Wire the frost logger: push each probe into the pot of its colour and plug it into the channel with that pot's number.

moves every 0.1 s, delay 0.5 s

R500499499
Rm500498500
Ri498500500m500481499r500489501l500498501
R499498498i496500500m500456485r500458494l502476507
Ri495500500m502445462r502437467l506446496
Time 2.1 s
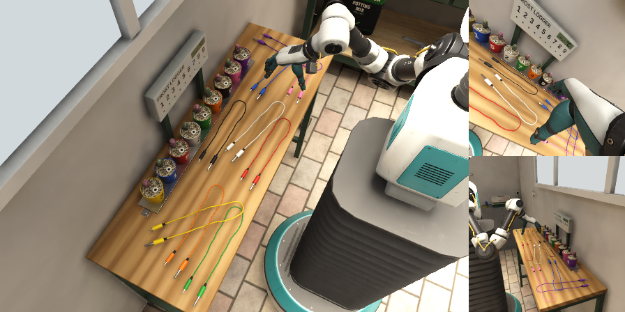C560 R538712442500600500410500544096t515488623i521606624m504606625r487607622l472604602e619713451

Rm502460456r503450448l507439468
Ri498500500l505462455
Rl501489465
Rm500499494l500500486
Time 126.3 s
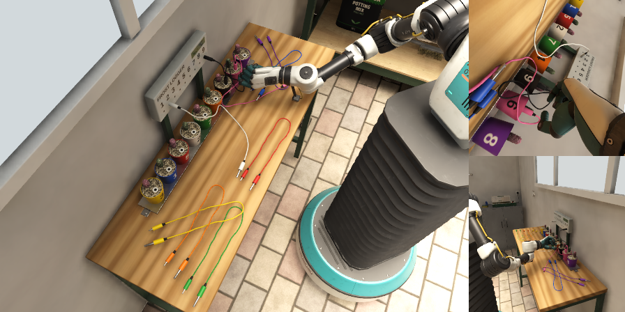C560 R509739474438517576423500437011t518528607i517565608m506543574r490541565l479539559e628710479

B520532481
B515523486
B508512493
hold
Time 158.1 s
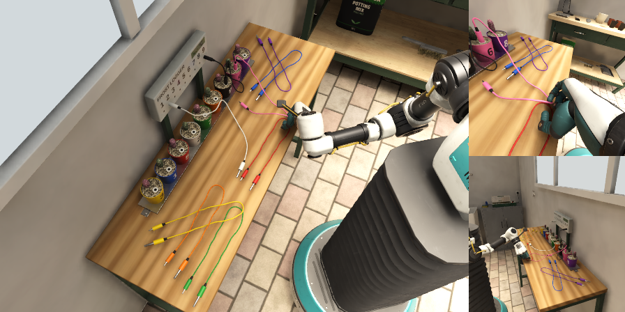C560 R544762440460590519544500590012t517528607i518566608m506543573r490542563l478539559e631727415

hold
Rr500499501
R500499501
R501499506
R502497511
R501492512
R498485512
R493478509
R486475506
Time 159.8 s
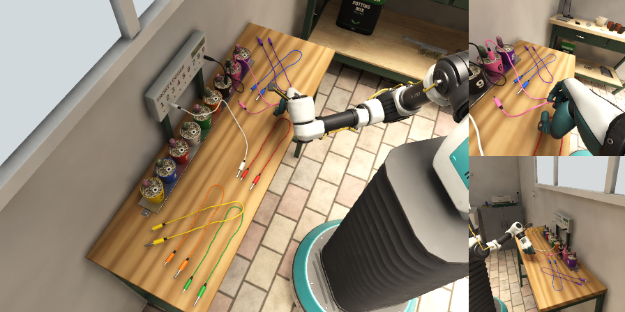C560 R530753445461590520547500588011t517528606i518566608m506543574r490540566l479539559e615725419

R490501496
hold
hold
R501498499
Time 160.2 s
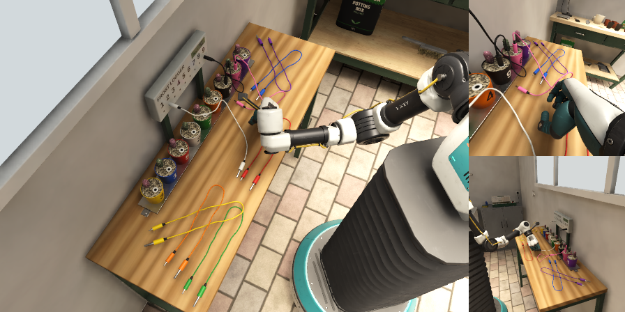C560 R513758439463590522551500586011t517528606i518566608m506543574r490540566l479539559e596725404

hold
hold
B503502495
B512506483
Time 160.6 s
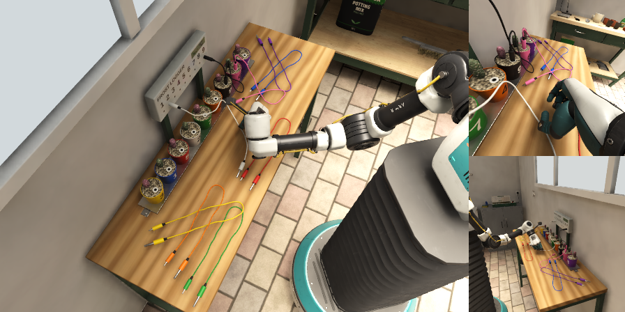C560 R509759438463590523552500585011t517528606i518566608m506543574r490540566l479539559e593724402

B524510467
B533514453
B538516446
B541517444
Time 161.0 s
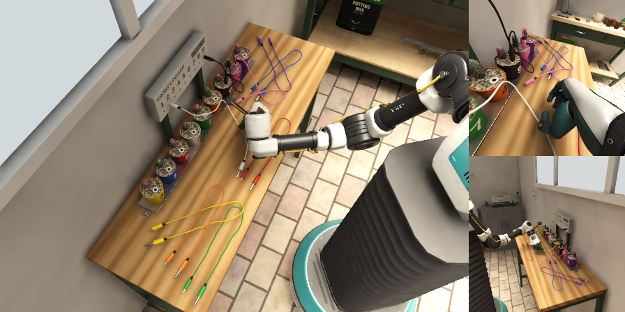C560 R509759438463590522552500585011t517528606i518566608m506543574r490540566l479539559e593724402

R501499500500501500500 B537515449
B530513458
B519508472
B508503488
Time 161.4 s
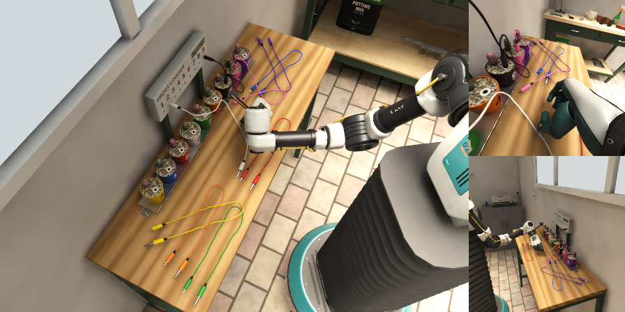C560 R511759446466590527563500578011t517528606i518566608m506543574r490540566l479539559e589724398

hold
hold
hold
hold
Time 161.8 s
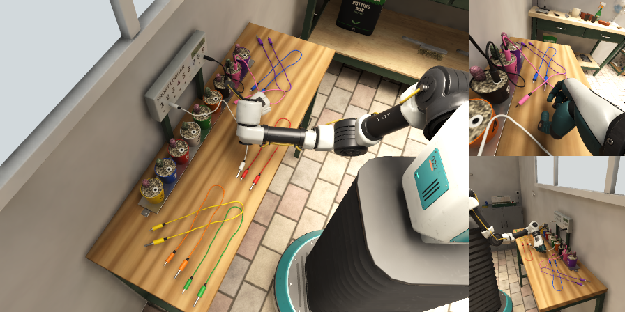C560 R512759452470590531573500569011t517528606i518566608m506543574r490540566l479539559e585724397

hold
hold
hold
hold
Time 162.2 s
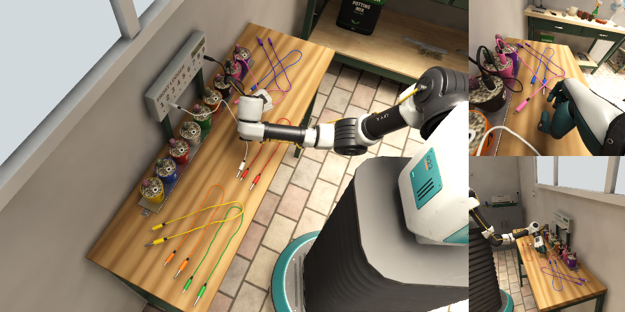C560 R514759454470590532573501568011t517528606i518566608m506543574r490540566l479539559e585724397

R501498501500496500500
R500498503500491500500
R500498505500485500500
R499498507500481500500
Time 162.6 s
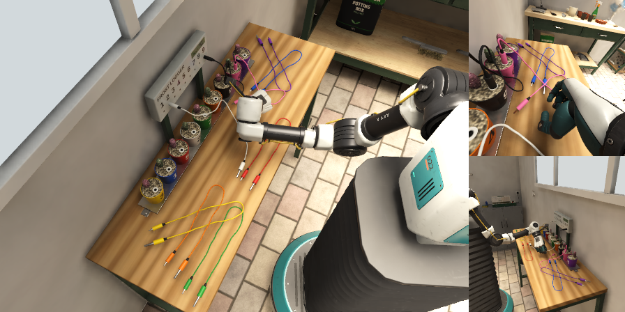C560 R513759453470590532573500568011t517528606i518566608m506543574r490540566l479539559e584724396

R499498509500477500500
R499498510500475501500
R499498510500474501500
R499498510501473500500
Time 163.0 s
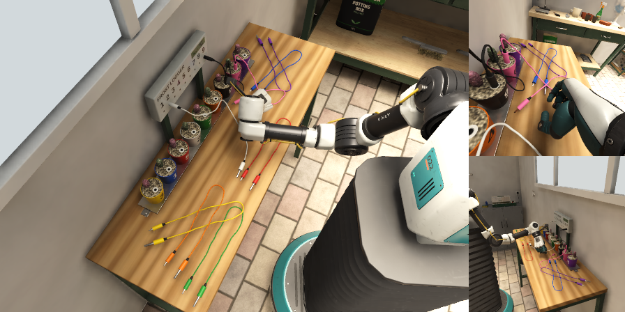C560 R513759454468590529567500574011t517528606i518566608m506543574r490540566l479539559e588725399

R498498511501473500500
R498498510500474501500
R497498510500474501500
R497498510500474500500
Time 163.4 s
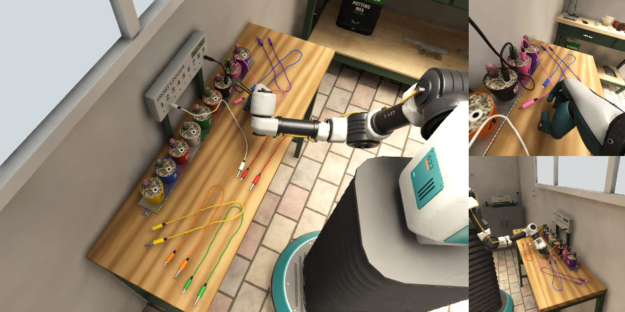C560 R512759458460590516539501592011t517528606i518565608m506543574r490540566l479539559e600724407

R498498510500476500500
R498498509500479500500
R498498507500484500500
R498498504500488500500
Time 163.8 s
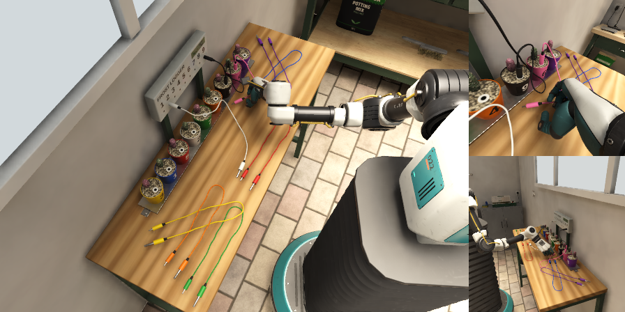C560 R511759462456590500500500600011t517528606i518565608m506543574r490540566l479539559e612718420

R499498501
R500498500500498500500
hold
hold
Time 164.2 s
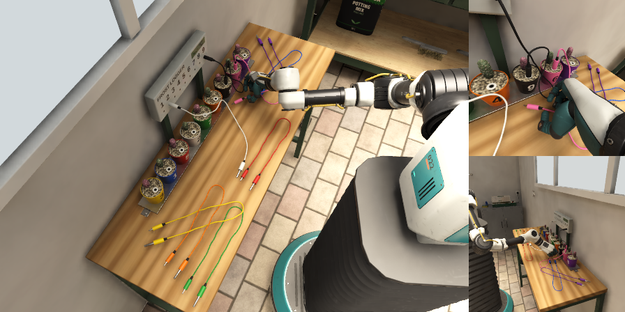C560 R510759466459590486467500595011t517528606i518565608m506543574r490540566l479539559e617709431

R498500498501501497500
R496500496503502494500
R493500494504503491500
R492500493505504488500
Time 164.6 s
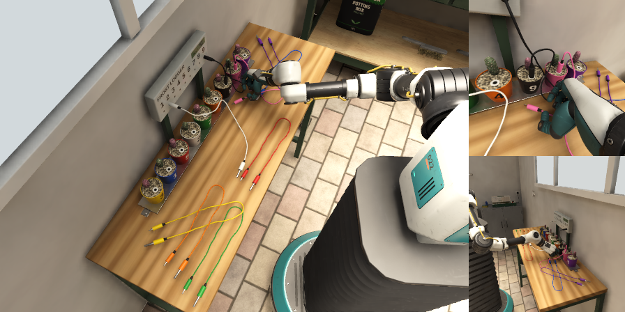C560 R509758467460590482460500591011t517528606i518565608m506543574r490540566l479539559e617707433

R491500493505504487500
R491501493505503487500
R492503494505503488500
R494505495504503491500
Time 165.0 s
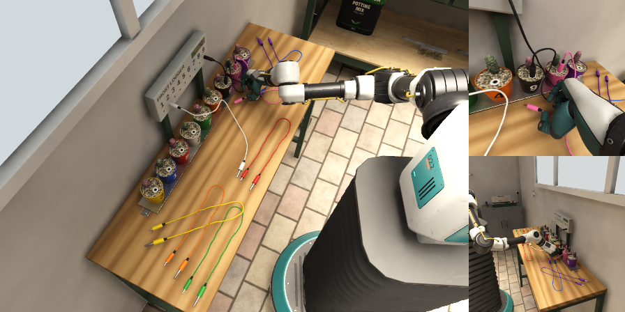C560 R508759466466593486462500593011t517528606i518565608m506543574r490540566l479539559e613711429

R495508498502501495500
R497511500501500498500
R500511501
R502509501
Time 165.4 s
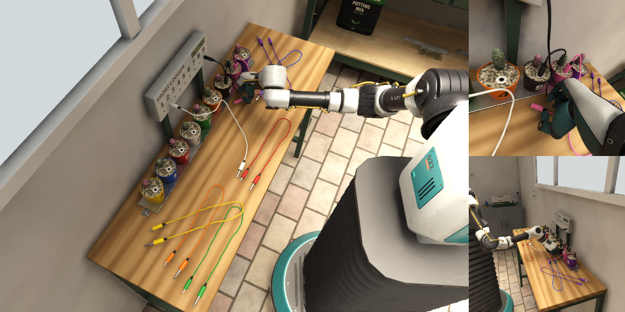C560 R505760464484598494467500594011t517528606i518565608m506543574r490540566l479539559e599718419

hold
hold
hold
Rt500505500i500495500
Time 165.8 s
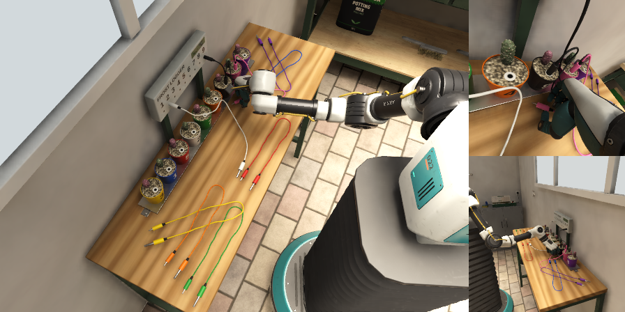C560 R504765464489599496468500595011t517528606i518565608m506543574r490540566l479539559e594719415

hold
Ri500495500
Ri501495500
Rt500501500i501495500
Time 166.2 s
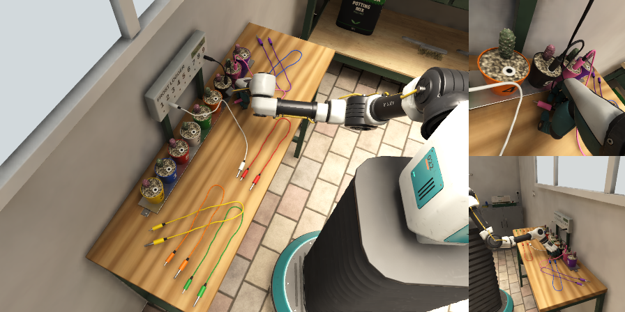C560 R504767464488599496468500595011t517528606i518565608m506543574r490540566l479539559e595719415

Rt500502500i501495500
Rt500502498i500496498
Rt501511494i502489493m500500498r500501498l500500498
Rt503519489i504482488m500500497r500500497
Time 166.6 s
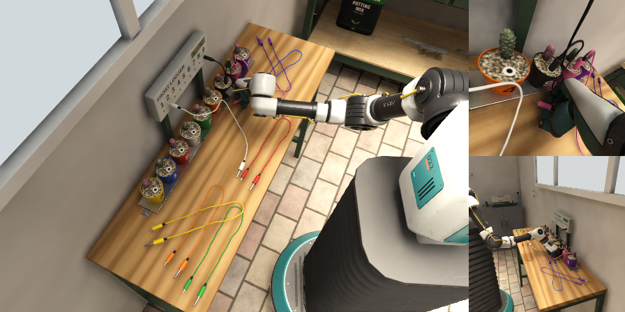C560 R504767464488599496468500595004t518533606i518560608m506543574r490540566l479539559e595719415

Rt503521488i504481487m500500497r500500497l501500497
Rm500500497r500500497
Rm500500497r500500497l501501498
Rm500500497r500500497l500500498
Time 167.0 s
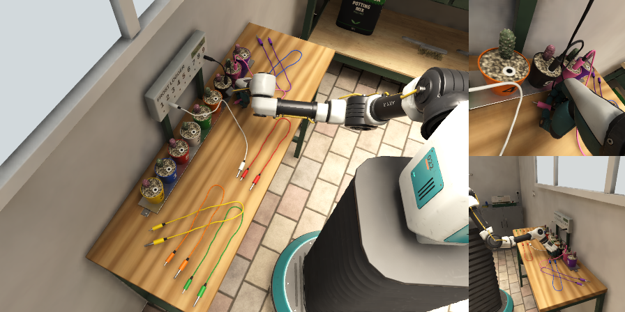C560 R504767464488599496468500595001t517534606i518557608m506543574r490540566l479539559e595719415

Ri504481487m500500497r500500497l500500498
hold
R501494498t503521487m500500497r500501497l500501498
R502486498
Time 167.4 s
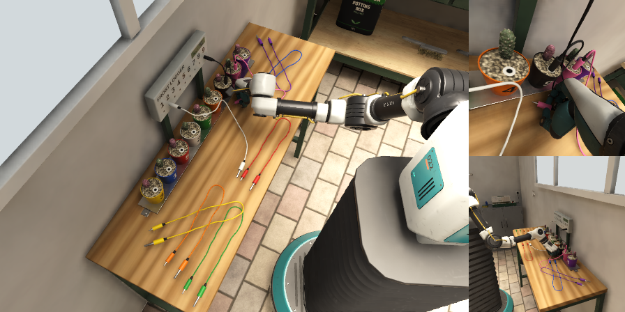C560 R504767464488599496468500595000t517535606i519555607m507543570r490540562l479539556e595719415

R504479497500501500500
R505476496m500501498r499501499l500501498
R508475491501503501500
R513473485502506502500
